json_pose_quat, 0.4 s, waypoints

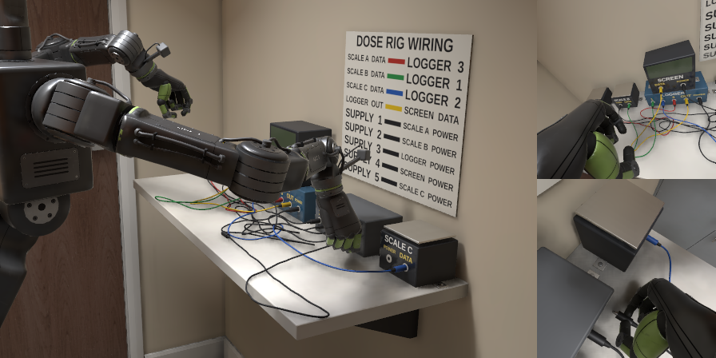R 563 -370 27, 31 37 -87, -19 -88 -44, 0, tips 19 36 106, 19 56 108, 7 45 63, -10 42 56, -22 41 51. L 459 100 265, 12 -20 -97, -97 -25 -7, 10, tips 17 -29 106, 17 -65 108, 6 -43 74, -10 -40 66, -21 -39 59. Base. Camera -401 -1177 504, 65 71 -25, 74 -67 1
{"right": {"position": [0.563, -0.370, 0.027], "rotation": [0.212, -0.959, 0.127, -0.135], "gripper": 0.000, "thumb": [0.019, 0.036, 0.106], "index": [0.019, 0.056, 0.108], "middle": [0.007, 0.045, 0.063], "ring": [-0.010, 0.042, 0.056], "little": [-0.022, 0.041, 0.051]}, "left": {"position": [0.459, 0.100, 0.265], "rotation": [0.041, 0.782, -0.612, 0.110], "gripper": 0.010, "thumb": [0.017, -0.029, 0.106], "index": [0.017, -0.065, 0.108], "middle": [0.006, -0.043, 0.074], "ring": [-0.010, -0.040, 0.066], "little": [-0.021, -0.039, 0.059]}, "base": [0.000, 0.000, 0.000]}

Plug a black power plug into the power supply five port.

{"right": {"position": [0.577, -0.375, 0.023], "rotation": [0.212, -0.959, 0.128, -0.137], "thumb": [0.022, 0.060, 0.089], "index": [0.024, 0.033, 0.090], "ring": [-0.010, 0.041, 0.057], "little": [-0.021, 0.041, 0.051]}, "left": {"position": [0.458, 0.100, 0.265], "rotation": [0.041, 0.782, -0.612, 0.111], "gripper": 0.011, "thumb": [0.016, -0.029, 0.106], "index": [0.017, -0.066, 0.108], "middle": [0.006, -0.044, 0.074], "little": [-0.021, -0.039, 0.060]}}
